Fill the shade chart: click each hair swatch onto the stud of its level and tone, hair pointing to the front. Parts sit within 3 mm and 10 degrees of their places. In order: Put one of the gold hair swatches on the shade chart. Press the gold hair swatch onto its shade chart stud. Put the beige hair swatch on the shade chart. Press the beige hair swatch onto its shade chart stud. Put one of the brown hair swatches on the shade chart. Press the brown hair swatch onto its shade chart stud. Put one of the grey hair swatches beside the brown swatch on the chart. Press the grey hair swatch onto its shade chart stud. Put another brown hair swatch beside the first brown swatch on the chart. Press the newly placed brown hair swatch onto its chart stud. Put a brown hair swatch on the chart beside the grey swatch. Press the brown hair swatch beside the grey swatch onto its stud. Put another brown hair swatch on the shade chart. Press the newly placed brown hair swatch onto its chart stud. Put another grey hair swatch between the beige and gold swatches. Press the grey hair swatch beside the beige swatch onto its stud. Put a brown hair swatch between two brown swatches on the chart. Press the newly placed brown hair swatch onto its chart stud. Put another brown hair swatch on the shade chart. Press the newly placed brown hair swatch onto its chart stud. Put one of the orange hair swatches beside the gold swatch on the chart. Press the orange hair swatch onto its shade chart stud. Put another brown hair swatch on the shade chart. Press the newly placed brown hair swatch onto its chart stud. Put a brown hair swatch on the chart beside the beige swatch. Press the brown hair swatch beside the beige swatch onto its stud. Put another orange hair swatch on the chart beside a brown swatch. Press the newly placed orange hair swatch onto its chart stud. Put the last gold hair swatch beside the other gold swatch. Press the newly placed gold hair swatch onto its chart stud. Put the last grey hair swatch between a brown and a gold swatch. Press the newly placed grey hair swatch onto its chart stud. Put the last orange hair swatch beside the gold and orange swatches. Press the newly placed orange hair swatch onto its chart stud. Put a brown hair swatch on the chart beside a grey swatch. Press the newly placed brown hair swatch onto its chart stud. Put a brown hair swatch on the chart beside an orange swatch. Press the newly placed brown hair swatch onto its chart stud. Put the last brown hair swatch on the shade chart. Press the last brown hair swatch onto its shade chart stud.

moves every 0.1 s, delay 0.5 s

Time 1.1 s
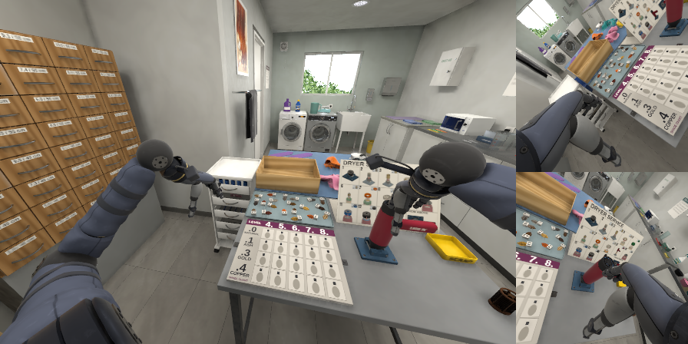C527 R593577341500600500556500583096t515488623i521606624m504606625r487607622l472604602e617555253 L462584364500600500443500418096t515512623i521394624m504394625r487393622l472396602e399589313 E534527

hold
R500498500
R500495500
R500486500
R500475499
R500468499
R499467500
R500475500
R500485500
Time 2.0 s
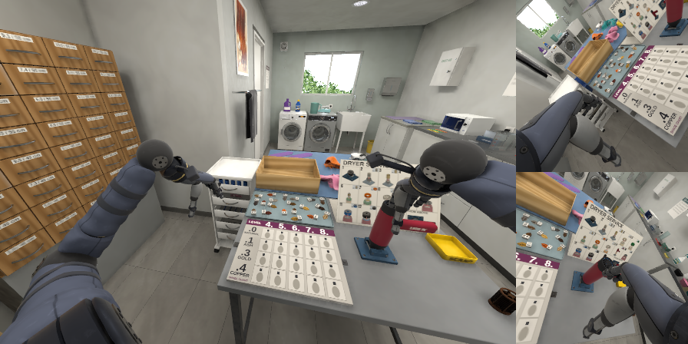C527 R594575341500600500556500583096t515488623i521606624m504606625r487607622l472604602e617555253 L462584364500600500443500418096t515512623i521394624m504394625r487393622l472396602e399589313 E534527

R500493500
hold
hold
hold
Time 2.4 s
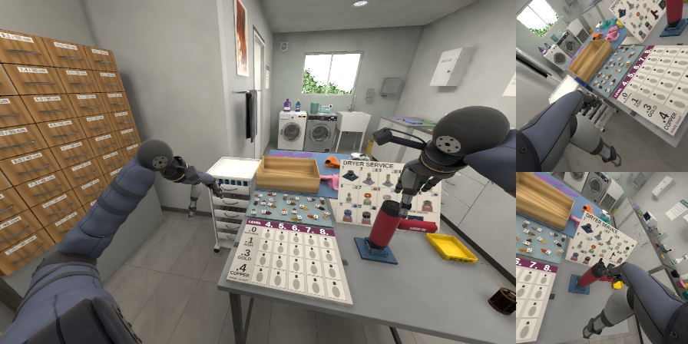C527 R593564341500600500556500583096t515488623i521606624m504606625r487607622l472604602e615548255 L462584364500600500443500418096t515512623i521394624m504394625r487393622l472396602e399589313 E534527

B504500496
B514500485
B527499470
R505503503 L505501503 B540498457
R507504503 B550498448
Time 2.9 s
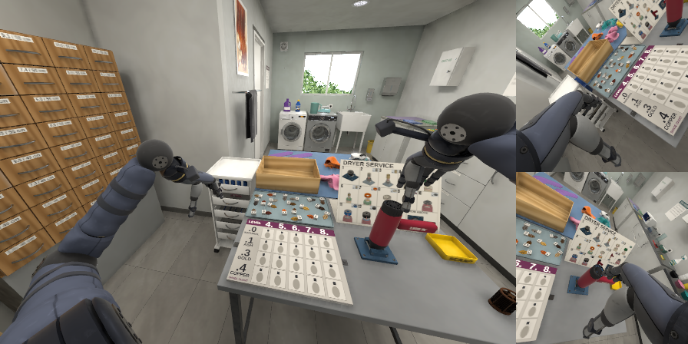C527 R593559341500600500556500583096t515488623i521606624m504606625r487607622l472604602e614545255 L462584364500600500443500418096t515512623i521394624m504394625r487393622l472396602e399589313 E534527

B557497442
L502500500 B560497436
R501499498 B560496436
L501499499 B557497440
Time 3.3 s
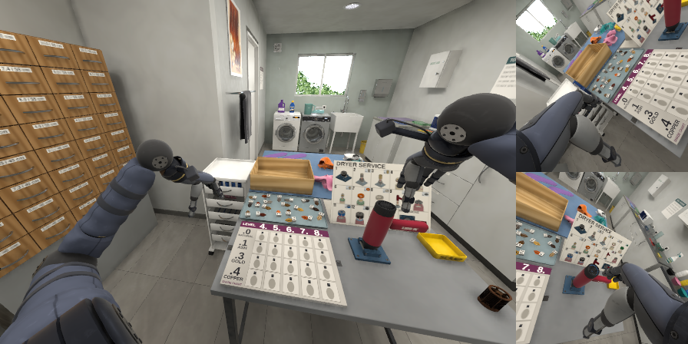C526 R594559341501600500556499583096t515488623i521606624m504606625r487607622l472604602e615545256 L463583365501600501443501418096t515512623i521394624m504394625r487393622l472396602e400589314 E534527

B551497447
B541498456
R497498498 B530499468
L496498496 B517499484
